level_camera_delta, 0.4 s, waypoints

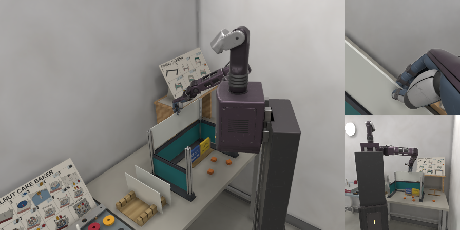R -32 831 1473, -14 98 -13, -85 -6 53, 0, tips 13 34 104, 18 44 105, 5 44 105, -11 41 102, -23 41 91. Base. Camera 1157, -3 50 87, 100 7 0

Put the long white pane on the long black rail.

R499503500500500500500t499526486i498480489m500495498r501497499l500500500 B500500500
